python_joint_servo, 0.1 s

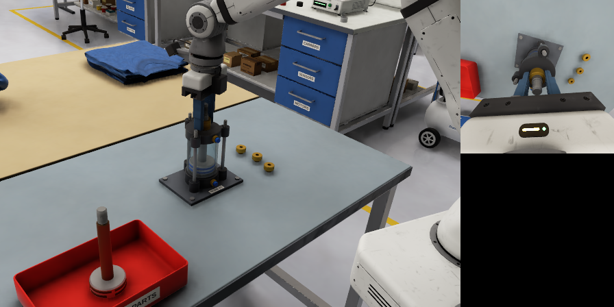R joints -38 33 88 0 59 1, 520 363 162, 0 0 -100, 61 -79 0, 31. Torso joints 480. Camera -327 716 611, 77 -39 -50, -41 -91 7
arm.servo_j([-0.668, 0.578, 1.536, 0.002, 1.029, 0.009])
arm.gripper.move(0.031)
torso.move(0.480)

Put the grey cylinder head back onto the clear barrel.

arm.servo_j([-0.668, 0.580, 1.537, 0.002, 1.027, 0.000])
arm.gripper.move(0.046)
